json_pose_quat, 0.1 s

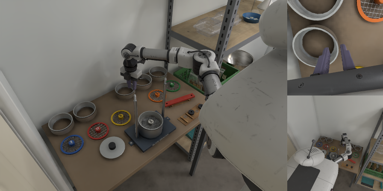R 847 -80 73, 0 0 -100, -95 -32 0, 24. Base. Camera 120 394 809, 58 -44 -68, -62 -79 -2
{"arm": {"position": [0.847, -0.080, 0.073], "rotation": [0.000, -0.813, 0.583, 0.003], "gripper": 0.024}, "base": [0.000, 0.000, 0.000]}

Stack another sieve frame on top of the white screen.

{"arm": {"position": [0.845, -0.080, 0.067]}}
